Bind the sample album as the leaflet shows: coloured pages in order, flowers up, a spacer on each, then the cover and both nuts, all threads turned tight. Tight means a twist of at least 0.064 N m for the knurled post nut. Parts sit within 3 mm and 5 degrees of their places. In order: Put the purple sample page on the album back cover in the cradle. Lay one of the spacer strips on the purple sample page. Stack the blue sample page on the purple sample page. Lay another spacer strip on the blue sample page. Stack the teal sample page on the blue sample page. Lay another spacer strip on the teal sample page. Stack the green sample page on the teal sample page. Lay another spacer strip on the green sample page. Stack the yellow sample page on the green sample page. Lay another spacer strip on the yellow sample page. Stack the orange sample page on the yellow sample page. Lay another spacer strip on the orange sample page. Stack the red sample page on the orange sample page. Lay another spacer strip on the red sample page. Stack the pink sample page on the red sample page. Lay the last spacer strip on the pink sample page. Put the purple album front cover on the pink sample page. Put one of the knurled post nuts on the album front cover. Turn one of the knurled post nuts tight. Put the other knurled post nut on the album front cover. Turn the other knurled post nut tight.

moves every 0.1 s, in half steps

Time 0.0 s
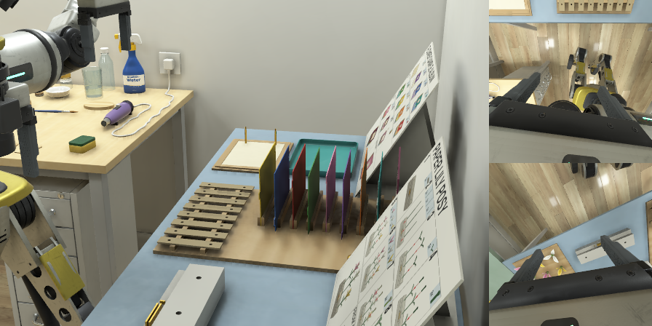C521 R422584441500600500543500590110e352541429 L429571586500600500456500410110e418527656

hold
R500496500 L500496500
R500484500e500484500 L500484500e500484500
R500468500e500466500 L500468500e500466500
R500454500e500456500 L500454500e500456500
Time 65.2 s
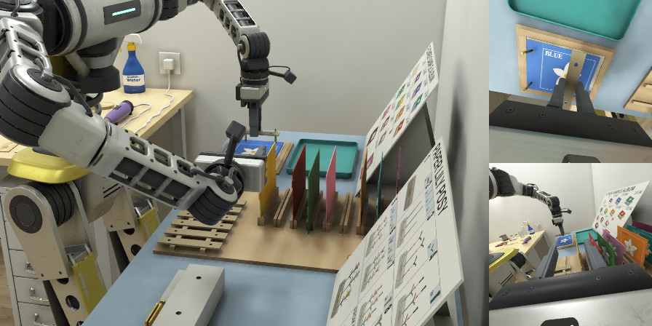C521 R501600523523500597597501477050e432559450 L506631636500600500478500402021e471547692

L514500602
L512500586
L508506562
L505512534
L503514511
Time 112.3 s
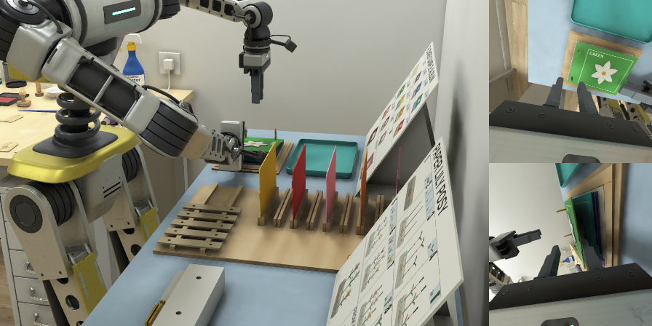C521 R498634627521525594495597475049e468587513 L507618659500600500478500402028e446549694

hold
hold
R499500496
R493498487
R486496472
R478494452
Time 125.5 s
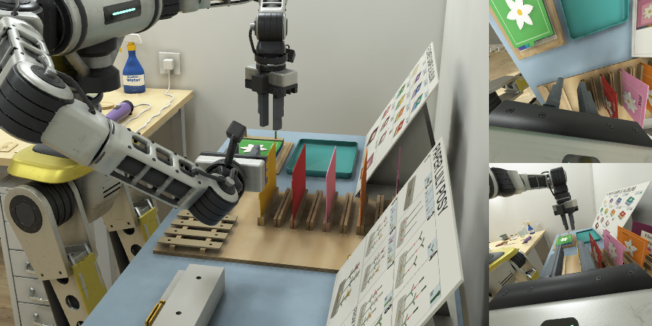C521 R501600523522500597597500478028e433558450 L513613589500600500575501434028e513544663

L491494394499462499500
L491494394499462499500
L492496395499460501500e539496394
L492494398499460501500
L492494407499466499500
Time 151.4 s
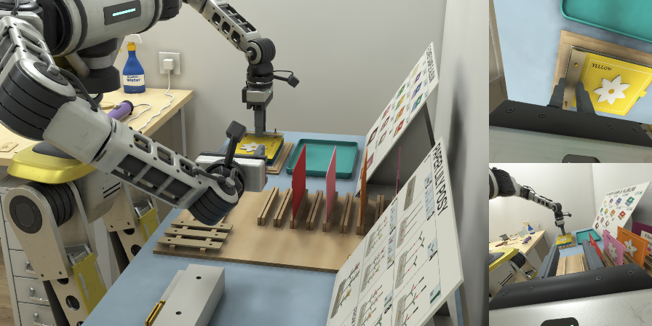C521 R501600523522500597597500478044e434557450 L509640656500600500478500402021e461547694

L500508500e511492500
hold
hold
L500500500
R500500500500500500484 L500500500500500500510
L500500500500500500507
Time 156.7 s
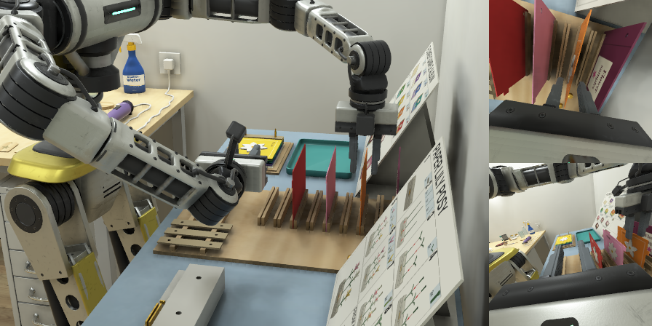C521 R501600523522500597597500478028e434557451 L556620540500600500598500478028e525551603

L500512500
hold
hold
L500500500499500501472
hold
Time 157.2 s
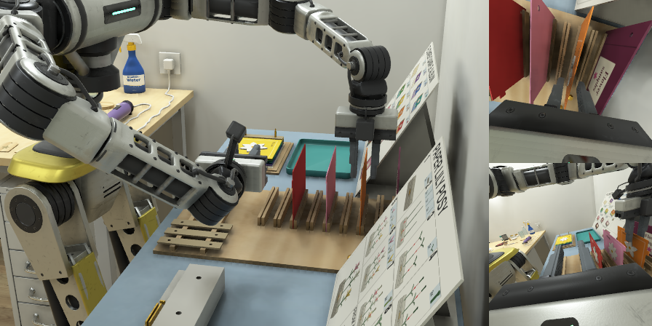C521 R501600523522500597597500478028e434557451 L556621540500600500597500478010e525552603

L500500500500500500500
hold
hold
hold
hold
L500492500
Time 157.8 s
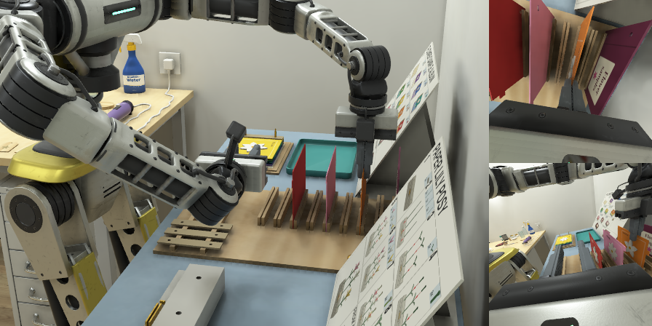C521 R501600523522500597597500478028e434557451 L557621540500600500597500478000e525552603

L500478500
L500456500
L500436500
L500416500
L500402500
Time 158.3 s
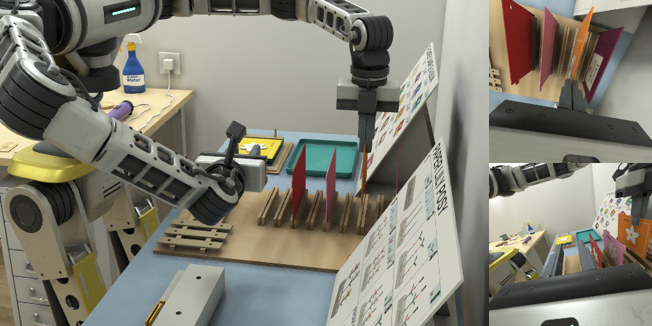C521 R501600523522500597597500478028e434557451 L557605540500600500597500478000e525546604

L497394500
L491400506
L466430528e501452544
L436464552e505468576
L421488565
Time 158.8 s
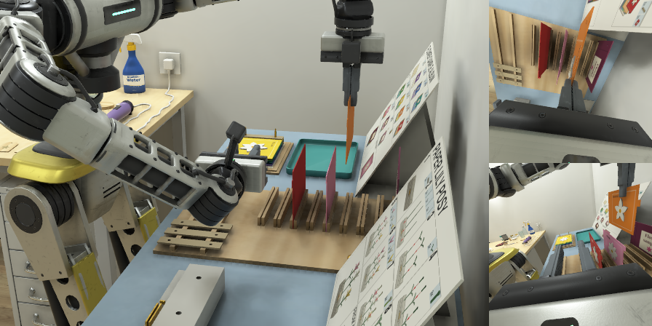C521 R501600523522500597597500478028e434557451 L547587547500600500597500478000e526534614

R500500503 L415496567
R503500508 L413500566
R506500523 L413500566
R511500545e525500511 L413500566
R515500567 L418500565
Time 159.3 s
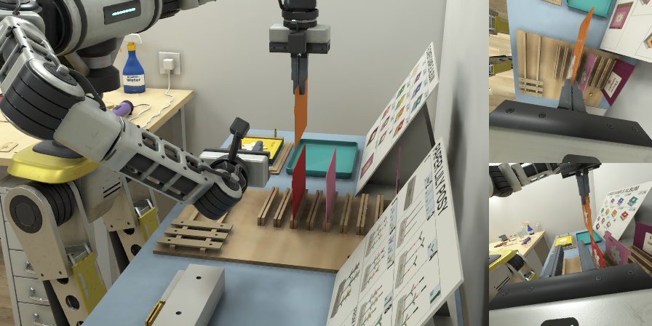C521 R503600530522500598598500478028e437557452 L525586565501600500597499478000e524532635

R519500588 L429500556
R522500602 L440500545
R525500608e549522536 L457500531
R524500606e554522543 L474502520
R521500592e545522540 L489502508
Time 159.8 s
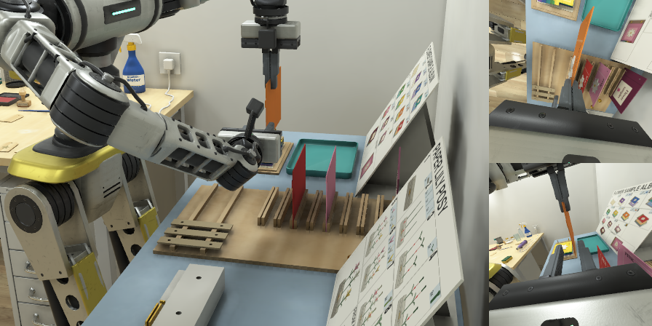C521 R509600557522500598598500478028e449563460 L513586574500600500597500478000e521533645

R517500574e535520536
R512500550 L500500500
R507500530
R503500514
hold
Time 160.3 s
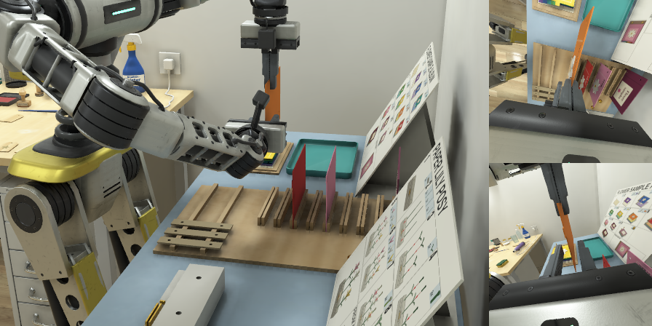C521 R511600567522500597597500478028e455566466 L513586574500600500597500478000e521533646

hold
hold
R501502499500500500472
hold
hold
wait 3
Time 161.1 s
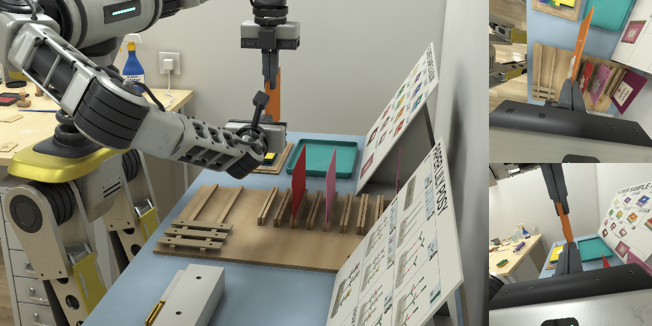C521 R511600567522500598598500478000e455566467 L513587574500600500597500478000e521533646

L500500500500500500540
L500500500500500500540
L500500500500500500540
L500500500500500500537
hold
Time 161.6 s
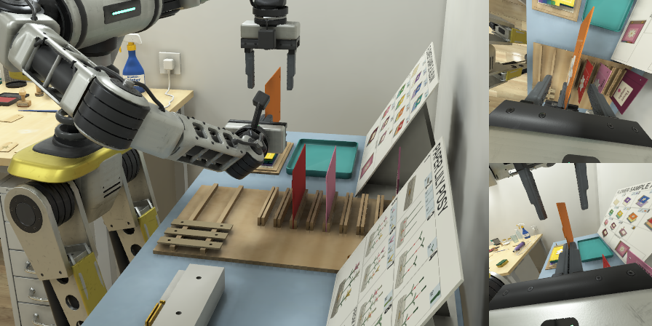C521 R511600567522500597597500478000e455566467 L513587574500600500597500478070e521533646

hold
R499500504500500503500 L500494503
R494500511500500506500 L501486504
R489500523501500510500 L503474514500504500500
R481500535503502517500 L503464528500508500500
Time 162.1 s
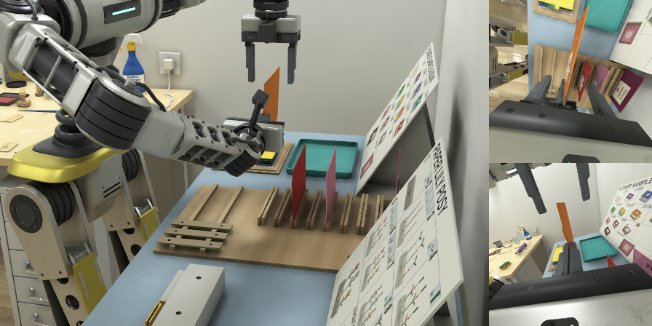C521 R510600570522500597597506478000e456567467 L513583576500600500597500476070e520532647

R474500551504502524500 L503472545500518500500
R469500565504502530500 L503494559500528500500e470504561
R464500572504504535500 L503510568500534500500
R463500573505504537500 L502516571500536500500
R463502573505504537500 L502518571500538500500
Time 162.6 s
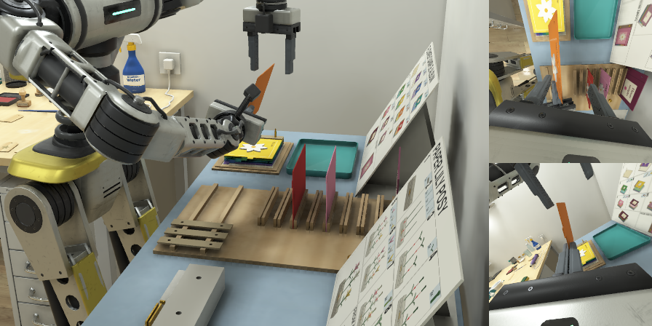C521 R501600588525503597590535476000e457574472 L514582593500600499587500450070e512534663

R467504572505502537500 L502520571501538501500
R473508566505502537500 L502520571501538501500
R477510559505504537500 L502518571500538500500
R484516552505504537500 L502518571501538499500
R490518547505504537500 L502518571501538499500
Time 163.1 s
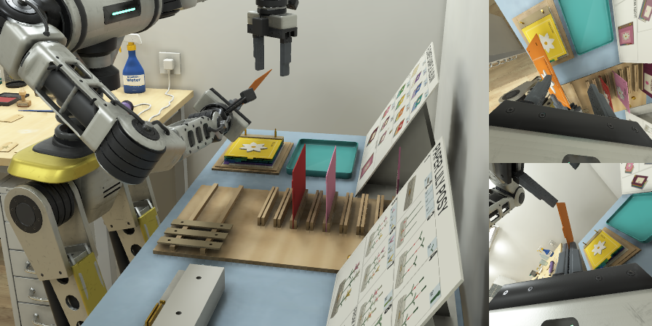C521 R495603604526507596572565476000e458586483 L515588612500600500564500423070e497542679

R497522542505504537500 L502518571501538501500
R498522538505502537500 L501518569501538501500
R501526535504502535500 L501520569500538500500
R504528533504504535500 L498524569500538500500
R506528531505504537500 L495530572501538499500e424520525
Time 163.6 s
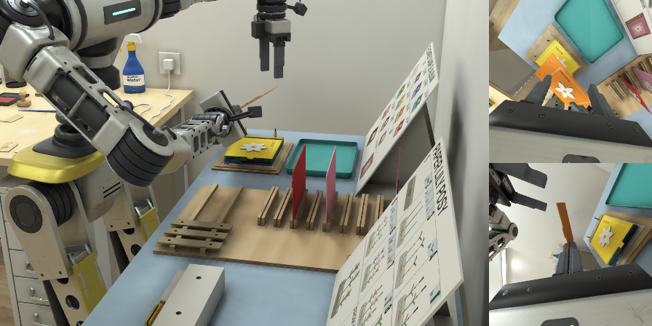C521 R495610614525511596545586478000e459591493 L515593630500600499534500406070e478547690

R507528530505504537500 L493536569501538499500e422522521
R510528530505504537500 L488544568500538500500
R510528530505502537500 L484552566500538500500
R508530528503502537500 L478560566501538501500
R508528528504504535500e528480537 L477562565500538500500
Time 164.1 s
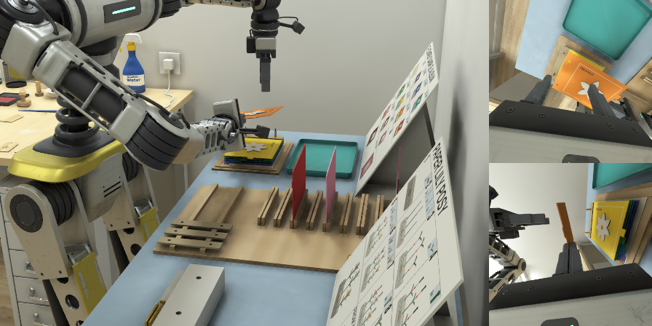C521 R497618622523515596512598482000e465588502 L511607648500600499499499400070e457550694

R506534525504504533500e527480538 L479558561501534499500
R506540520503502525500e521482538 L481550549501530499500
R504540513501500516500e511490531 L486538537500522500500
R503532503e504496521 L491524525500514500500
R500520500e501500510 L494512514501508501500
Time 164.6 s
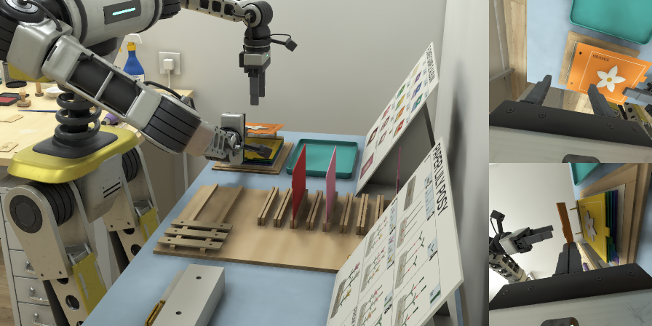C521 R498627626522517596496599484000e469584511 L507617659500600499478499402070e445551694

Re500502503
L500502500
hold
hold
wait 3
R499504501500502500500
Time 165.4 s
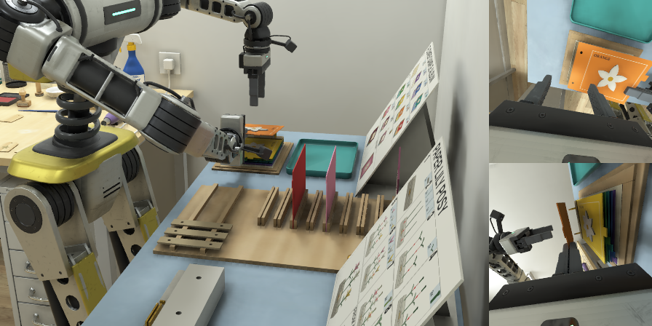C521 R498627626522517596497599484000e469585511 L507618659499600500478500403070e445551694

R497508503
R497512503
R499512501
R500514500
R500514500
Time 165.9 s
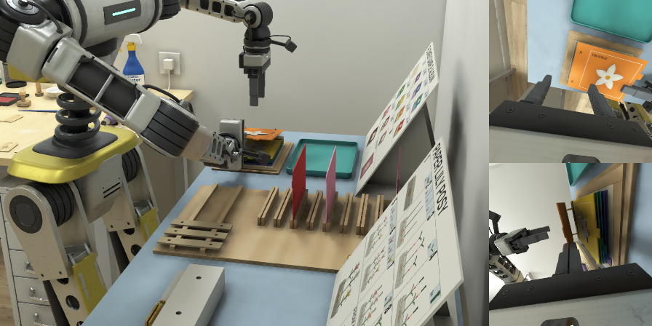C521 R498631626522517596497599484000e468587512 L507618659499600500478500403070e445551694

R501510499
R504506499
R500504500
R496504501496502501500
R499504501
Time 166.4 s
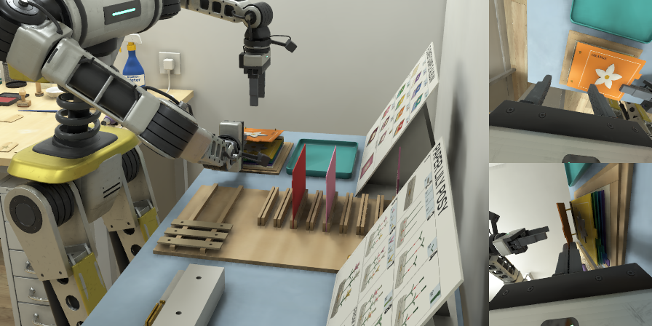C521 R498631627523517596497599484001e468587513 L507618659499600500478500403070e445551694

R503504500496500501500
R504506501493500501500
R501510501489500503500
hold
hold
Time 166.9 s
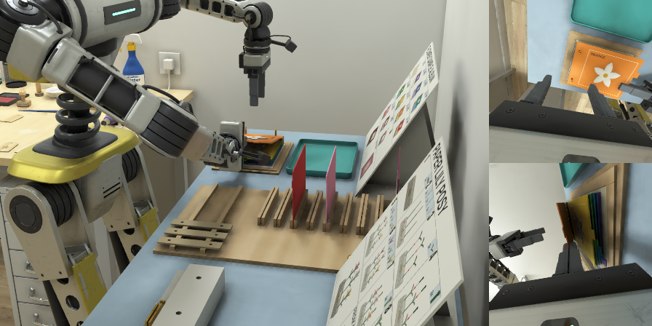C521 R498633627522522595496598479000e468587513 L507618659499600500478500403070e445551694

hold
R500500500500500500539 L500500500500500500460
L500500500500500500460
L500500500500500500466
R500500500
R497500494
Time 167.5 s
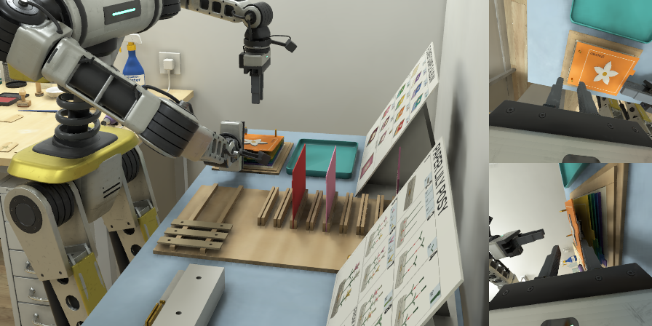C521 R498633627522522595496598479039e468587513 L507618659499600500478500403028e445551694

R494498486
R487496470e495502466
R479494453e486504446
R473474450
R472440463
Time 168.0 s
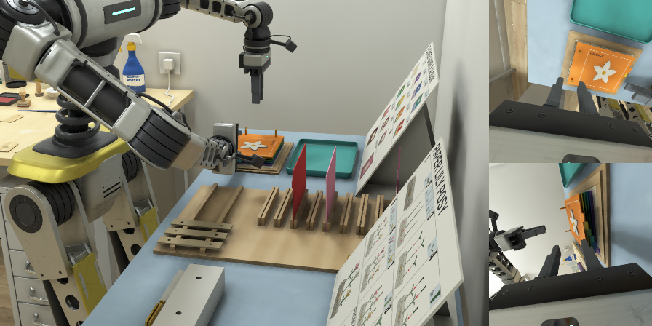C521 R494630618523522595495598479039e464589502 L507618659500600500478500403028e445550694

R476422467499498490500
R483424460497496475500
R490438453496496465500
R496450453496496462500
R496460456497496460500
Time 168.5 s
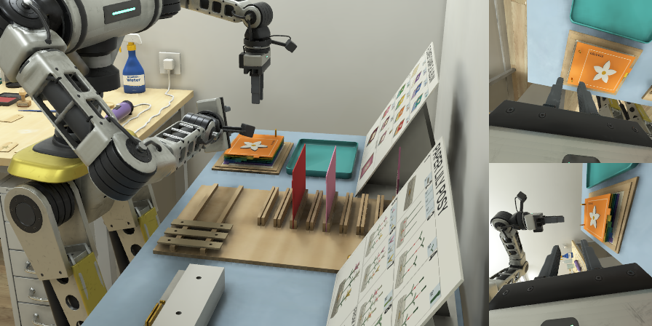C521 R490613607525520595518595476039e452594487 L507618659499600500478500403028e445550694

R497462458497494460500
R497462455496494462500
R499464450496496462500
R499466448496496462500
R502468445496494462500
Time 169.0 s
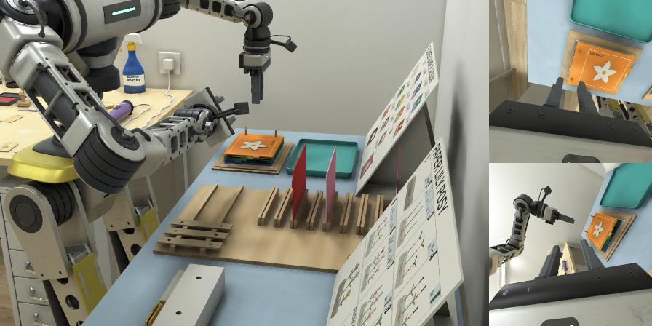C521 R489603594527514595552581473039e451585474 L507618659499600500478500403028e445550694

R505474439496494462500
R507478431496496462500
R512486418496496462500e490420450
R516494405496494462500
R522500397496494462500
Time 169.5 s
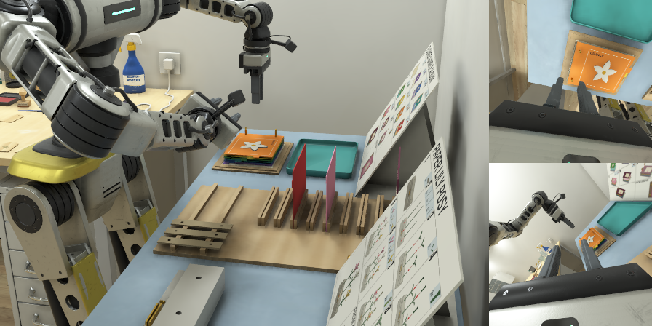C521 R491598573527508596578557473039e448565460 L507618659499600500478500403028e445550694

R520504393496496462500
R522506391496496462500
R523508390496494465500e468470476
R523506390496494465500e473474481 L500502494
R523506390495496463500e473486484 L500504486
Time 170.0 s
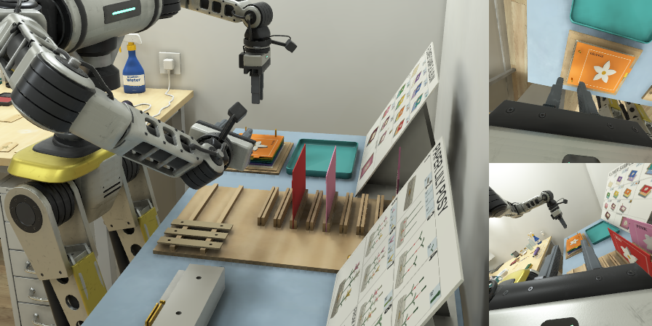C521 R497599544525503597594525475039e439555453 L507618659500600500478500402028e445550694

R522508400496496465500e477498489 L502508467
R519506414496496470500e490504496 L502512445
R514504435499498479500e496504499 L505518422
R509504458500498486500 L505522405
R506504477499500493500 L502524394
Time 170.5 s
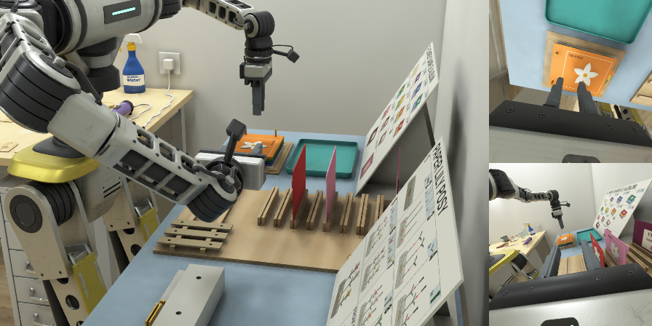C521 R501600524522500597597502478039e436554451 L508622643499600500478500402028e460550694

R503500492 L495524390499500499500
L489522390
L482520391
L474520391
L467520392e631496404
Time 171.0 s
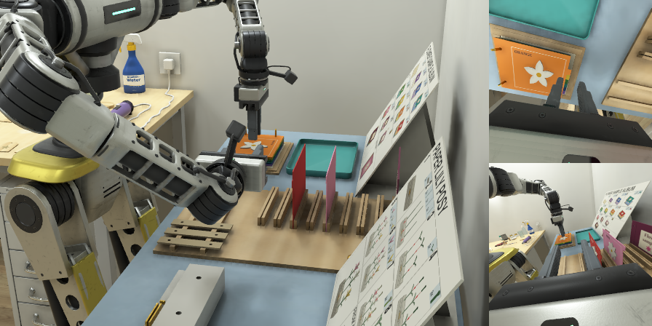C521 R501600523523500597597500477039e435554451 L504628613500600500478500403028e496548680

L462518394
L462516394
L462516394
L464514392
L465510391
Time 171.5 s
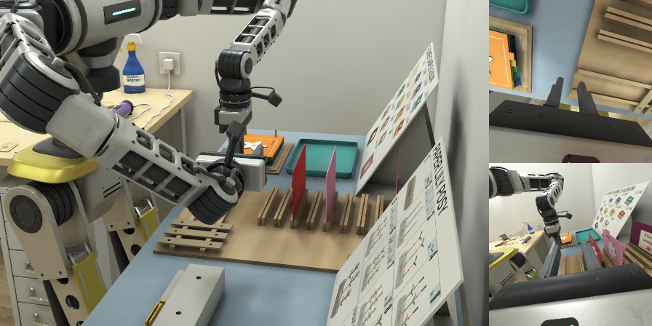C521 R501600523523500597597500477039e435554451 L494633585500600501478500402028e522552646

L465508391
L467508392e518522370
L467510392
L468508391
L469508392
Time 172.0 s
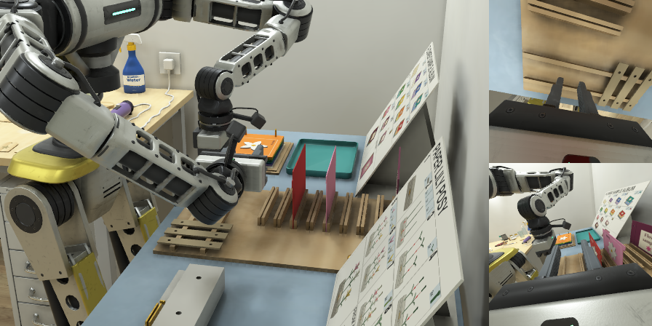C521 R501600523523500597597500477039e435554451 L485635556500600501478501402028e525559612

L471506402
L474506416
L482504436
L489504458
L493502479
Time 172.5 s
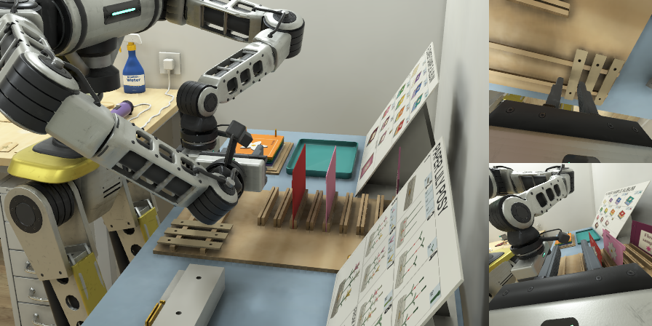C521 R501600523523500597597500477039e435554451 L479636536500600500478500402028e520563592

L497500492
hold
hold
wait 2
L500508500
L501516499
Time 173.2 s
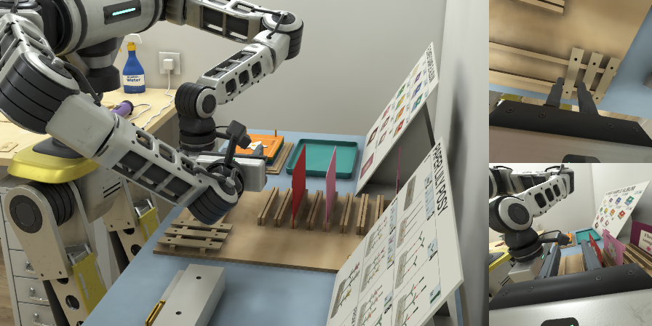C521 R501600523523500597597500477039e435554451 L478637535500600500478500402028e519563592

L501528499
L501536499
L501532499
L501520499
L501510501
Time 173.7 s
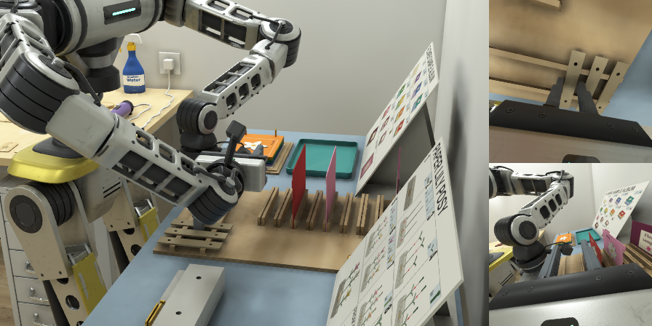C521 R501600523523500597597500477039e435554451 L479644535500600500478500402028e518567591

hold
hold
hold
L500500500500500500472
hold
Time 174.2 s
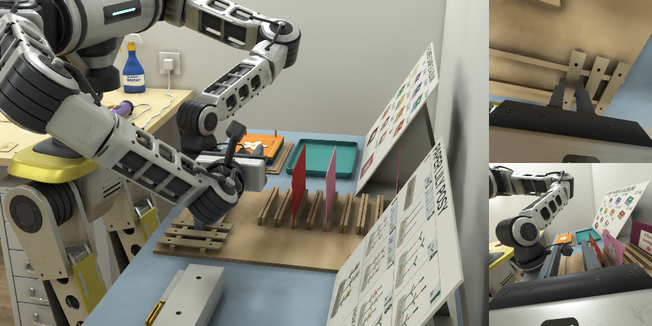C521 R501600523523500597597500477039e435554451 L479645535500600500478500403021e518567591

hold
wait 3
L501494501
L501486504
L506476520
L511470540
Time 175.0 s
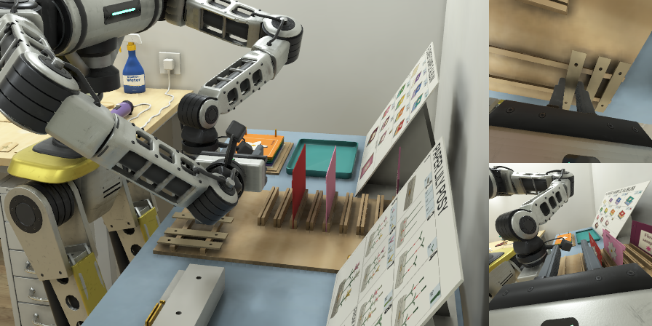C521 R501600523523500597597500477039e435554451 L479641538500600500478500403021e519566593

L519472565
L528480588
L533486602
L533490608
L533490608
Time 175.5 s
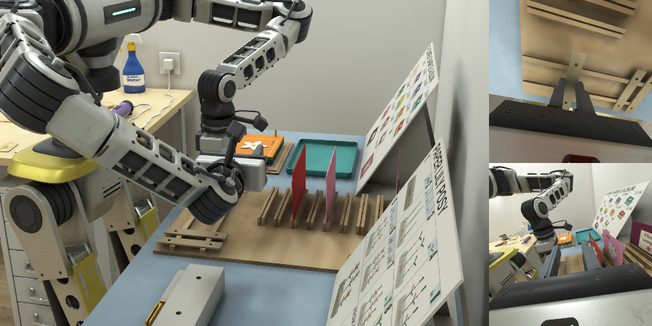C521 R501600523523500597597500477039e435554451 L487636563500600499478499403021e526559617

L533488608
L535488609e485464624
L535488609
L533488608
L533490608
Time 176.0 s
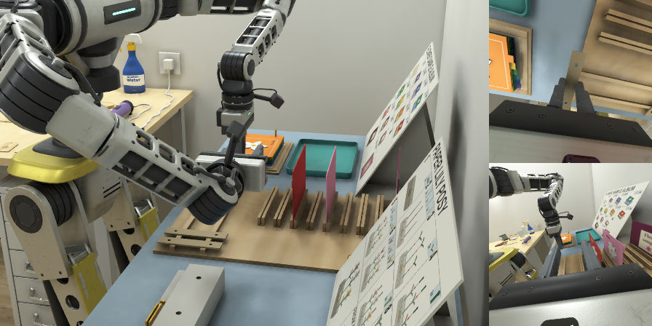C521 R501600523523500597597500477039e435554451 L497633591500600499478499403021e520551651

L531492608
L528492610
L524494612
L522498613
L519500613
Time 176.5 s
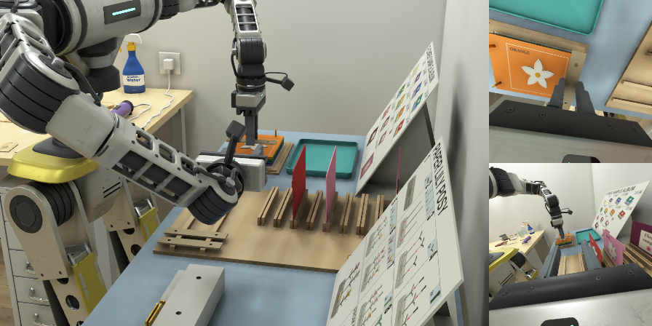C521 R501600523523500597597500477039e435554451 L504632621500600499478499402021e491548683

L518500615
L515500615
L516500613
L515500603
L514500588
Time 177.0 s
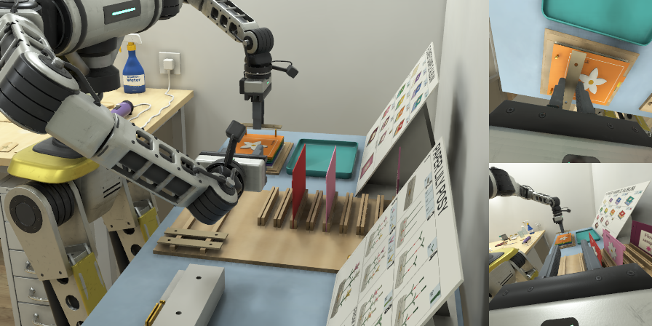C521 R501600523523500597597500477039e435554451 L508631650500600499478499402021e461547694

L510506561e463500503
L505514534
L503514514
hold
hold
hold
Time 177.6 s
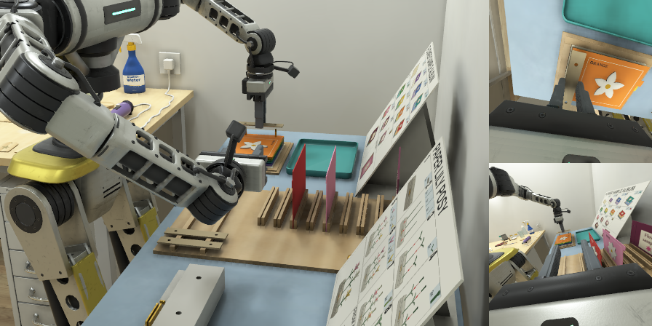C521 R501600523523500597597500477039e435554451 L509634656500600500478500402021e456547694

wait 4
L500504500
L501508499
L500512500
L500512500
L500512500
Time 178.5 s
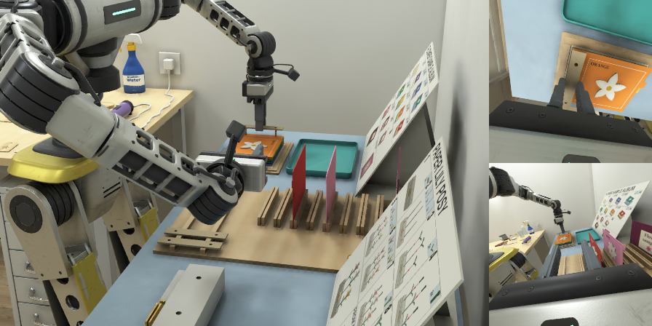C521 R501600523523500597597500477039e435554451 L509636656500600500478500402021e458547694

L500510500
L500508500
L500506500
L500506500
hold
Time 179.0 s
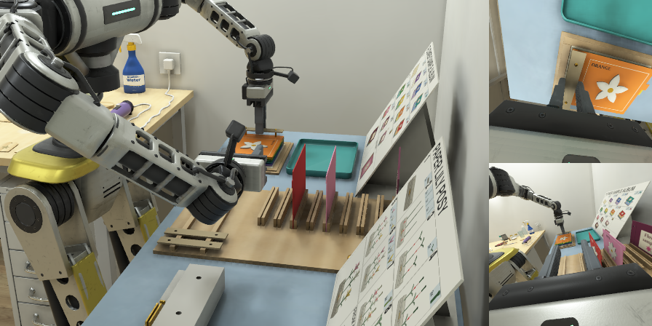C521 R501600523523500597597500477039e435554451 L509637656501600500478500402021e458547694

hold
hold
L500498500
L501490499
L500490500
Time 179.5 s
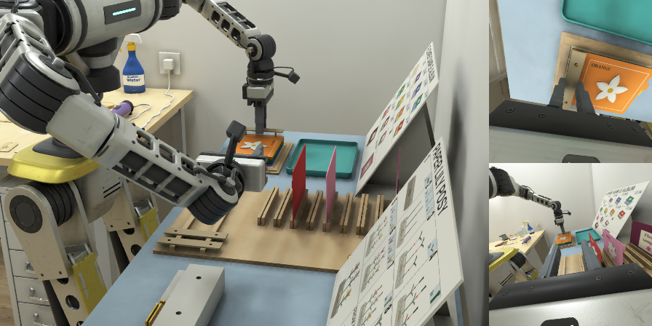C521 R501600523523500597597500477039e435554451 L509637656500600500478500402021e459547694

L500496500
L500502500
L501506499
L500506500
L500506500
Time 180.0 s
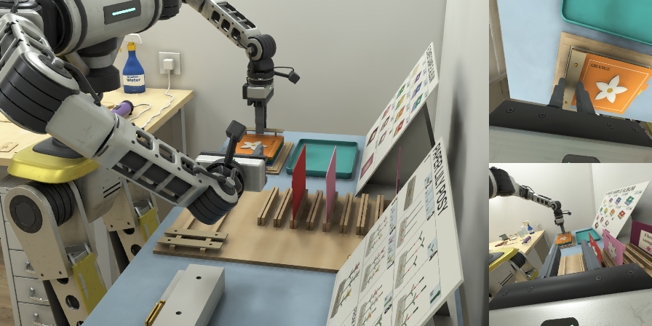C521 R501600523523500597597500477039e435554451 L509637656500600500478500403021e459547694

hold
L500502500
hold
hold
L500504500
L500508500
